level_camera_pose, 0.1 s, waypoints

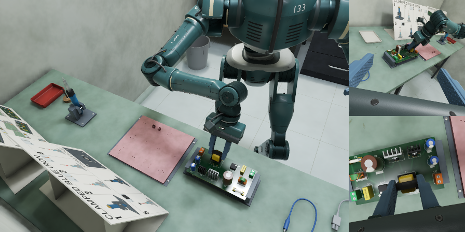R 82 687 453, -20 94 -29, -85 -2 52, 34. L 457 523 465, -95 24 -18, -20 -10 97, 110. Base. Camera 1562, -6 74 67, 100 8 0
R521672363480594471415498552034 L614631366405524482480490597110 B500500500

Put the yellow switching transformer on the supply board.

R521674363481594471415499552000
